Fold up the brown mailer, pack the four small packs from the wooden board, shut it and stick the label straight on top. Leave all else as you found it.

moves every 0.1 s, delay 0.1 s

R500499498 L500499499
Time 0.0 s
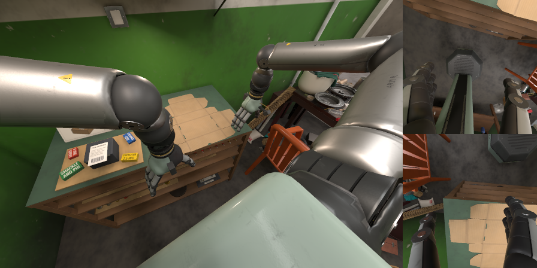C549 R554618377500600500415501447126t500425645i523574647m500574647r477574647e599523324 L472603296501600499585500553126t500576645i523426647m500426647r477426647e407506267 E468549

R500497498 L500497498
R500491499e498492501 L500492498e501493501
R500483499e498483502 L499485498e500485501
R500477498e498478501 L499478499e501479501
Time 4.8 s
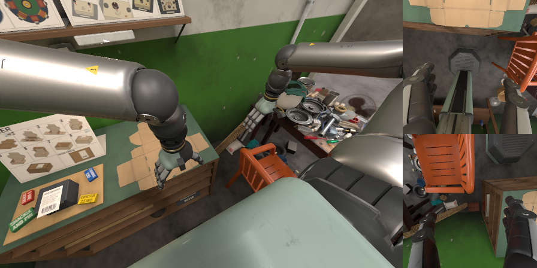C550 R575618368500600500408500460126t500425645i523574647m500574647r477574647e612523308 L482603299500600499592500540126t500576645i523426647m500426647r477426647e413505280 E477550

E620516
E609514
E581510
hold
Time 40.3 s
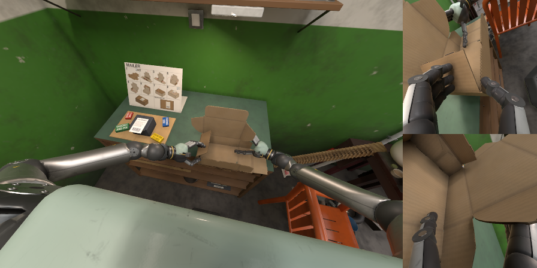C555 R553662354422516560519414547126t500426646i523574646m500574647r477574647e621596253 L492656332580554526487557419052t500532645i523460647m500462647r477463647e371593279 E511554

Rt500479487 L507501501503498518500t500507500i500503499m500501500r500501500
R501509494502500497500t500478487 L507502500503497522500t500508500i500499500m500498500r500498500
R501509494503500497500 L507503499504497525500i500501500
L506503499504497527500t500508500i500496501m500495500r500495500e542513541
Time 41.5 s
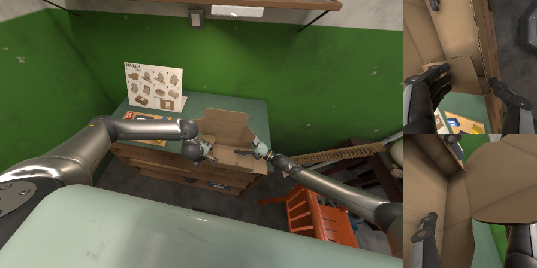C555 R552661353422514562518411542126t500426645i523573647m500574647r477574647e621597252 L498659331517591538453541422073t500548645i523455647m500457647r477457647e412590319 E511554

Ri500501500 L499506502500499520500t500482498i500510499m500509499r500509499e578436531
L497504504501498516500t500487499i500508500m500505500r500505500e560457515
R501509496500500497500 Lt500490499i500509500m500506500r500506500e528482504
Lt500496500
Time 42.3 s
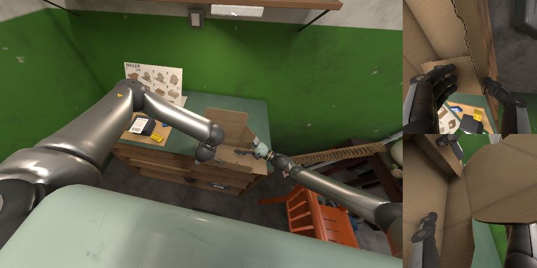C555 R552661353422513562518411542126t500426645i523575646m500574647r477574647e621597252 L497661332495592539446530421049t500535645i523465647m500468647r477468647e441565332 E511554

hold
L499500501t500501500i500501500m500499500r500498500
Ri500498501 L498500502499501501500r500499500e503494500
Ri500498500 L498501503499501502500t500503500i500498500m500495500r500495500e505491501
Rt500479488i500497500 L498501503499501502500t500502500i500498500m500497500r500497500e504492501
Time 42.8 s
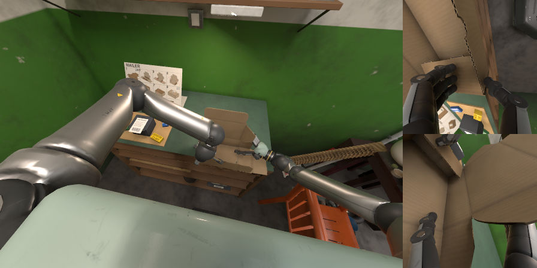C555 R552661353422513562519411542126t500426645i523575647m500574647r477574647e621597252 L496661332494592538445529421051t500536645i523466647m500468647r477468647e441564333 E511554

L497500504499501502500t500503500i500496500m500495500r500496500e504490501
L497501504499501502500t500501500i500498500m500499500r500499500e504491501
L497501504498501502500t500503500i500494500m500496500r500496500e502492501
Rt500480489 L497501504498501502500i500496500m500499500r500498500e503490501
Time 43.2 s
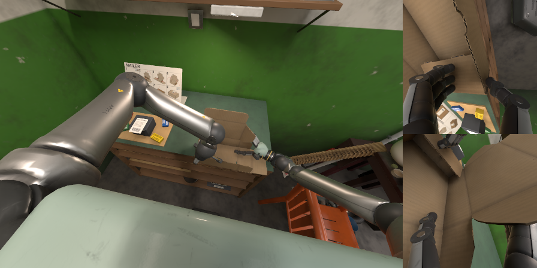C555 R552661353422513562519411542126t500426645i523573646m500574647r477574647e620597252 L496661333492593537444527422058t500540645i523464646m500464647r477464647e443560333 E511554

L497501503499502502500t500504500i500493500m500496500r500495500e504490501
Ri500499501 L496500503500503502500t500502500i500496500m500498500r500498500e504489501
L495500503500505502500t500505500i500494500m500495500r500496500
Rt500479488i500499501 L495500503500507502500t500503500m500498500r500498500
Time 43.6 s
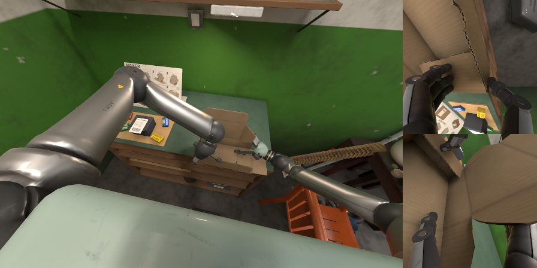C555 R552661353422513562519411542126t500426646i523574646m500574647r477574647e620597252 L495662335491593536441524423065t500544645i523457646m500461647r477460647e445556333 E511554

L495501502501508502500t500505500i500494500m500495500r500495500
L495501502501509502500i500497501m500498500r500498500
Rt500478487 L495501504501510502500t500505500i500495500m500495500r500495500
L496501506502511501500t500504500i500498500m500497500r500497500
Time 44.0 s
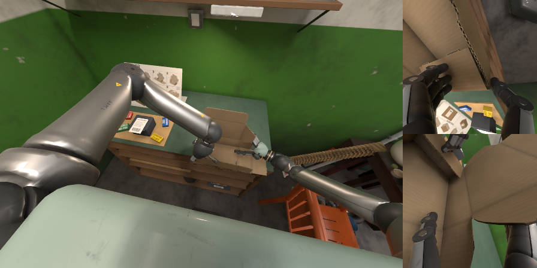C555 R552661353422513562519411542126t500426646i523574647m500574647r477574647e620597252 L493662336493592538431523431074t500549645i523451646m500457647r477457647e443554334 E511554

L498501507502512501500t500504500i500496500m500495500r500495500
L499500507503512500500t500501500i500499500m500498500r500498500
L499500507503511499500i500496500m500496500r500496500
Rt500477486 L500500506503510499500t500501500i500499500m500499500r500499500e489497500
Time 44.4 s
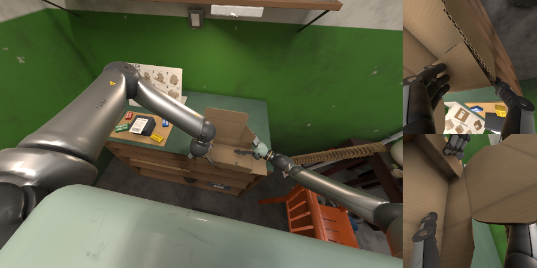C555 R552661353422513562519411542126t500426646i523574647m500574647r477574647e620597252 L492662339499591542420524445082t500553645i523448646m500453647r477453647e438553334 E511554

L501500505503509499500t500501500i500498500m500497500r500497500e492496500
L501500505504509498500t500498500i500498500m500501500r500500499e489497500
Rt500477486 L501501506504509498500t500497500i500504500m500501500r500501500
L501501506503509498500t500496500i500503500e482502499
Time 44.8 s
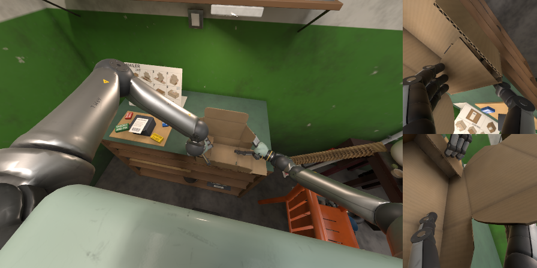C555 R552661353422513562519411542126t500426645i523574647m500574647r477574647e621597252 L493661341507588546413529459084t500552645i523445646m500451647r477451647e434552334 E511554

L502501506504512498500t500489500i500507501m500505500r500505500e470510497
L502501507507517497500t500478499i500512501m500511500r500511500e459515492
Rt500478487 L502502508508521496500t500478498i500512501m500511500r500511500e456509490
Rt500479488 L502502508509523496500t500482497i500512500m500510499r500510500e464499491
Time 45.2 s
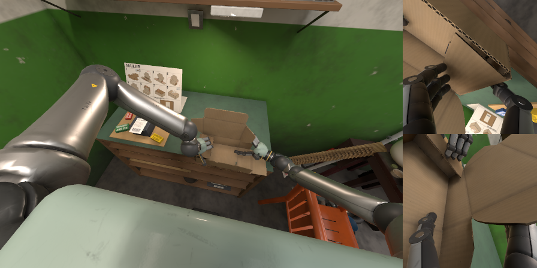C555 R552662353422512562519411542126t500425644i523574647m500574647r477574647e620597252 L494662345520584550408534479068t500542645i523450647m500456647r477456646e421555332 E511554

L503500510510523496500t500486497i500515499m500509499r500509499
Rt500480489 L503501508508518496500t500495499i500510499m500504499r500504499e479501493
L503501507506514497500t500504501i500506499m500500501r500499500e481510492
Rt500481490i500498500 L504502504505509499500t500511502i500501500m500495501r500495501e489511495
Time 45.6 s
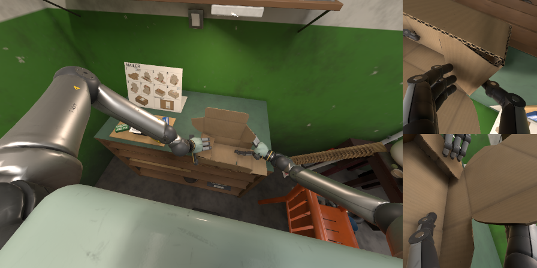C555 R552661353423513562519411542126t500425644i523574647m500574647r477574647e621597252 L496662349540576552409539512043t500528643i523461647m500467646r477467646e409555329 E511554

Rt500482491 L504503502504504501500t500508502i500504500m500498501r500498501e497510498
Rt500482491 L503504501503502503500t500506501e501510499
L501505500503501504500t500499500i500501500m500502500r500502500e500510499
L500506500504500506500m500501500r500501500e503514499
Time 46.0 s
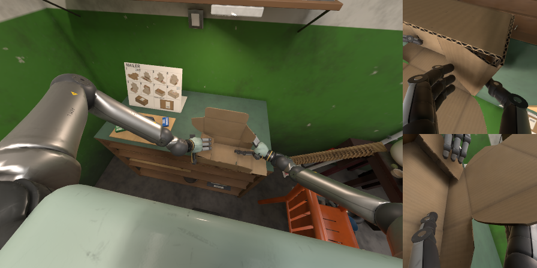C555 R552661353422513562518411542126t500427646i523574646m500574647r477574647e621597252 L497663350543573553410537522055t500537645i523463646m500464647r477464647e406559327 E511554

Ri500499501 L499506500504500509500t500493499i500502500m500503499r500503499e505516499
Rt500480489 L499506500505499511500e508517500
L499508500506498513500t500495499i500504500m500503500r500503500e512522500
Rt500479488 L499509500507498516500t500496499i500504500m500503500r500503500
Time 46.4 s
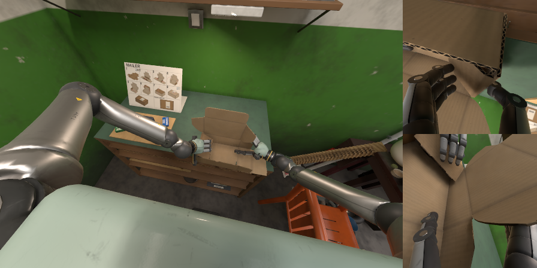C555 R552661353422513562518411542126t500427646i523574646m500574647r477574647e621597252 L497665350534575557406525524048t500532644i523463646m500467646r477467646e407565327 E511554

L499510501509498520500t500496500i500504500m500503500
Rt500478487i500498501 L500510502510498521500i500504500m500503500r500503500
L499509501508498519500t500497500i500504500
L498506500505498512500t500497500i500505500m500503500r500503500
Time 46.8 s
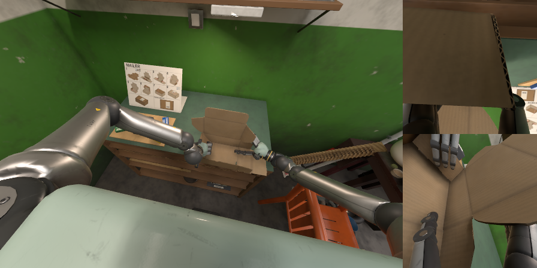C555 R552662353422513562518411542126t500427646i523574646m500574647r477574647e621597252 L496670351513573567403496523040t500528644i523466646m500470646r477469646e418579326 E511554

Rt500477487 L497503500503498506500t500497500
L497502501t500497500i500504500m500502500r500502500
L498501501500500500500t500497500i500504500m500502500r500503500
Rt500477486 L498500501500500498500i500504500m500503500
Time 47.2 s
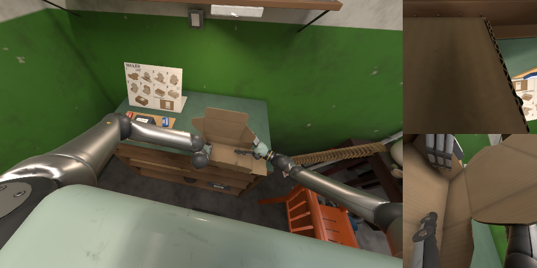C555 R552661353422513562518411542126t500426646i523574647m500574647r477574647e621597252 L495671351502571570403483520035t500525644i523469646m500473646r477472646e421590322 E511554

L497500500500500497500t500498500i500504500r500502500
L497499500499500494500t500497500i500505500m500503500r500503500
L497499500498500491500t500496500i500506500m500503500r500503500
L497499501498500490500t500495499i500507500m500503500r500503500
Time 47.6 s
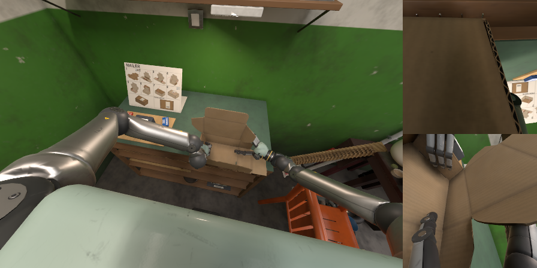C555 R552661353422513562518411542126t500426646i523574647m500574647r477574647e620597252 L494671351506571570403489520029t500522644i523470646m500476646r477475646e420584324 E511554

L496498501498500490500t500495499i500508499m500504500r500504500
Rt500476485i500499500 L495498500497500492500t500494498i500508498m500505499r500504499
L495499500498500493500t500494498i500508498m500505499r500505499
L495499500499500494500t500494498i500508498m500506498r500504499
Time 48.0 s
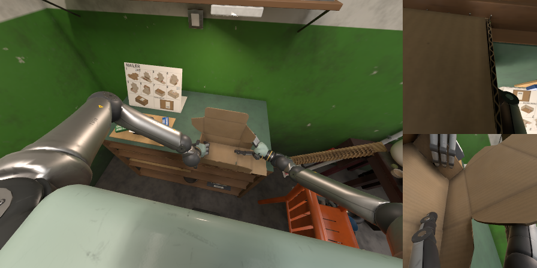C555 R552661353422513562518411542126t500426645i523574647m500574647r477574647e620597252 L494671351516572567402503520021t500517643i523474647m500478646r477479646e418572328 E511554

L495498501499501495500t500494498i500509498m500507498r500504499
Li500510498m500509498r500504499
Lt500494498i500510498r500505499
Rt500477487 Lt500493498i500511498m500510498r500506499
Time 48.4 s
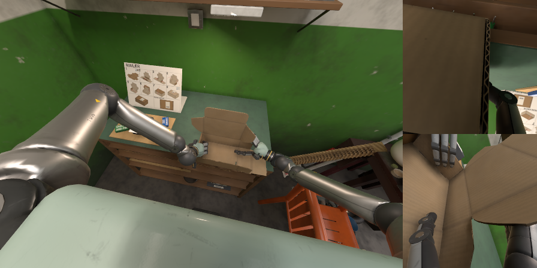C555 R552661353422513562519411542126t500425644i523573647m500574647r477574647e620597252 L493671351522572566403510521019t500514642i523475647m500478646r477481645e417567329 E511554

Rt500478487 Lt500492497i500511497m500511497r500507498
Ri500500501 Li500512497e495503498
Rt500478487i500501500 Lt500491497m500512497r500507498
Rt500479488 L497498500t500490496m500512496r500508498e492504497
Rt500479489i500499500 L497497500t500489495i500513496e493503497
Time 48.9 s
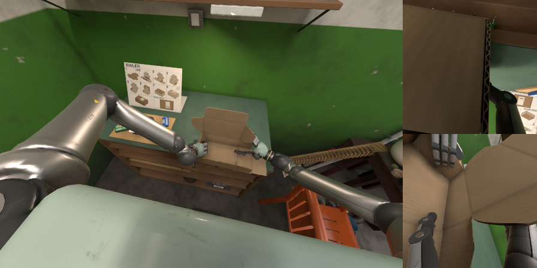C555 R552661353422513562519411542126t500425645i523575647m500574647r477574647e620597251 L493670351522572566403510521017t500514643i523476647m500479647r477482646e416567329 E511554

Rt500480489 L497497500500500501500t500493497i500508498m500508498r500505499e496501499
Rt500480489 L499497501501500505500t500498499i500502499m500502499r500501499
Rt500480489 L501499501503500510500t500501500i500499500m500499500r500500499
L504501501504501516500r500499500
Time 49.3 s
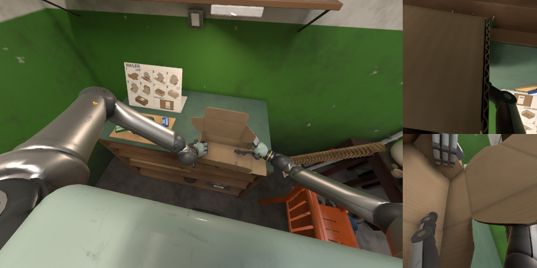C555 R552661353422513562519411542126t500426646i523575646m500574647r477574647e620597251 L493670352520572566403507521018t500514643i523475647m500479647r477482646e415570328 E511554

L507502501504502518500t500502501i500503499m500503499
L505503501503501512500t500495499i500507498m500506498r500502500
L502502501502500506500t500486495i500510497m500509497r500506498
Rt500479488 Lt500476489i500514496m500512496r500511496
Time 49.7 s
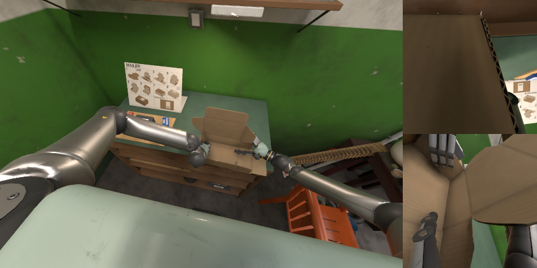C555 R552661353422513562518411542126t500426646i523574646m500574647r477574647e621597252 L495671352506571570404486523021t500519644i523474647m500480646r477482646e419585324 E511554

Ri500498501 L500502500500501500500t500472486i500517496m500513496r500512496
Rt500478487 L500502500499501498500
L500502500499500497500m500513496r500506498
L501501499499500494500i500513497
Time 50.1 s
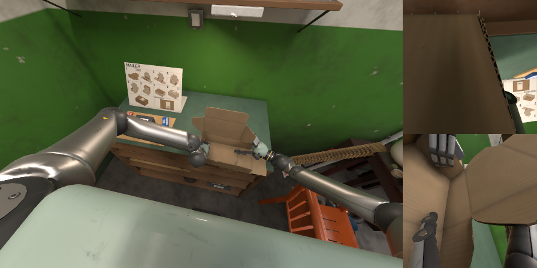C555 R552661353422513562518411542126t500426646i523574646m500574647r477574647e621597252 L494671353506571570404485523014t500515643i523477646m500483645r477489643e419585324 E511554

Rt500478487 L501501499498501491500t500478488i500509498r500506498
L502500498497501490500t500478488i500509497r500509497
Rt500477487 L502499498496500490500t500479489m500508498r500510497
L501499498497500491500r500512496
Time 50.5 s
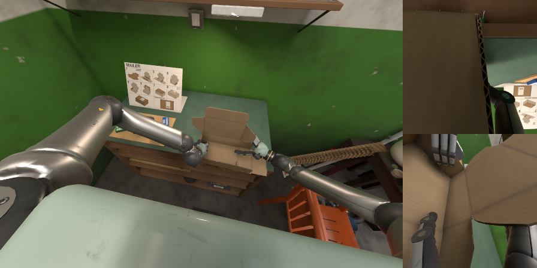C555 R553661353422513562518411542126t500426645i523574647m500574647r477574647e621597252 L493671353513571569403496523004t500510641i523487644m500488644r477489643e418575327 E511554

L500499499498500492500i500506498
L499499499498500493500i500505498r500514494
Rt500477486 L498499499498500494500r500515494
L499499500t500479489i500506498m500510496r500517493
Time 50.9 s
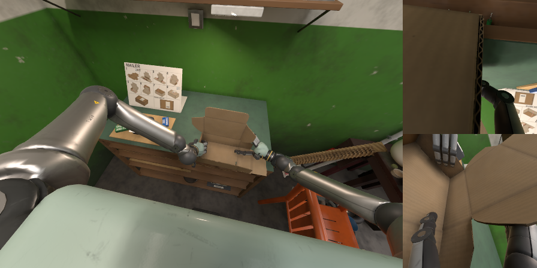C555 R552661353422513562518411542126t500426645i523574647m500574647r477574647e621597252 L493671353521571567403507523004t500509642i523488644m500487645r477487645e416568329 E511554

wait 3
Rt500478487 Lt500480489r500519492
hold
L499499500
Rt500479488
hold
hold
Rt500480489 L499501500500499502500t500483491i500505498m500509497r500514495
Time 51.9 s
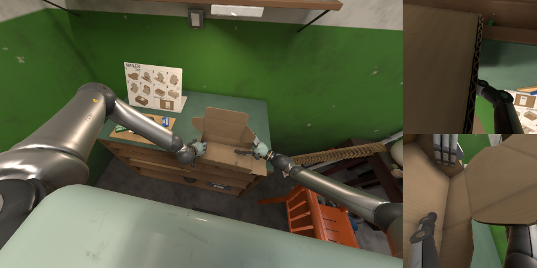C555 R552661353422513562518411542126t500425645i523574647m500574647r477574647e621597252 L492671353523571566403510524004t500508642i523488645m500487646r477486645e415566329 E511554

Ri500499500 L500503500501499505500t500488494i500502499m500506498r500511496
L500505500501499506500t500491497i500500499m500504499r500510497
Rt500480489 L500509500501500506500t500494498i500499500m500503499r500508497
L499512500500500504500t500495498m500502499
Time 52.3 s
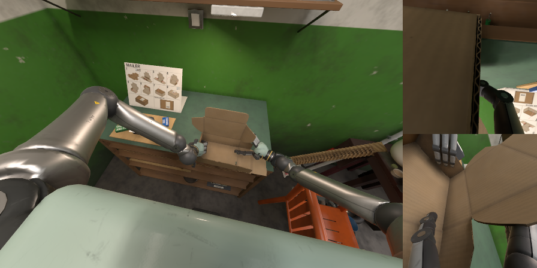C555 R552661353423513562518411542126t500426645i523574647m500574647r477574647e621597252 L492671353519572567403504523004t500509642i523486645m500487646r477487645e416570329 E511554

L499513500t500496499i500500501m500501500
L499511499m500503499r500502500
Rt500479488 L499511499
Lr500503500
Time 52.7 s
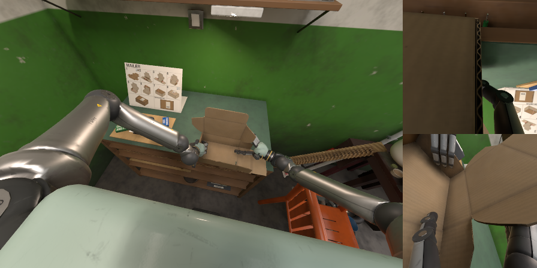C555 R552662354423513562518411541126t500426646i523574646m500574647r477574647e621597253 L493672353517572567403501524006t500510643i523485645m500486646r477487645e417572329 E511554

L499510500
Rt500478487i500500501 Lt500496499
hold
L499509500t500495498m500504499r500504499
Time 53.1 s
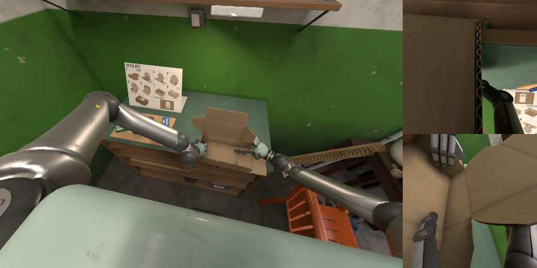C555 R552662354423513562518411541126t500427646i523575647m500574647r477574647e620597253 L493673353517574566403501523006t500510643i523485646m500486646r477486646e416573328 E511554

R501508497t500477487 L499507500t500490495i500504498m500506498r500507498
R501507497 L499505500m500507498
R501506497 L499504500t500490495i500504499
R501506496i500499500 L499502500
Rt500478487
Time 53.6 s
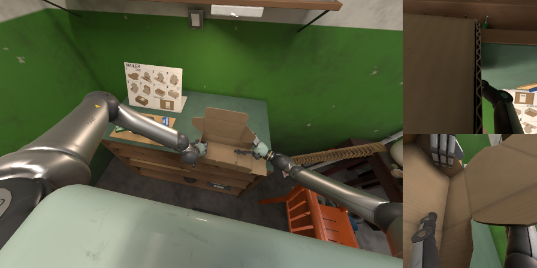C555 R552661353423513562518411542126t500425645i523574647m500574647r477574647e621597252 L492673353517574566403501524005t500509643i523486645m500487646r477487646e416572328 E511554

Ri500499499 Lr500507498
Ri500500499
hold
B500501500
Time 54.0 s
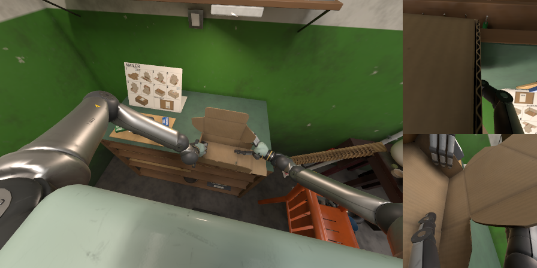C555 R552661353423513562518411541126t500424645i523572647m500574647r477574647e621597252 L492673353517573566403501524005t500509643i523486646m500487646r477487646e416572327 E511554

Ri500501500 B500509500
Ri500501500 B500523500
Ri500501500 B500538500
Lt500490496i500505498m500508497r500508497 B500549500
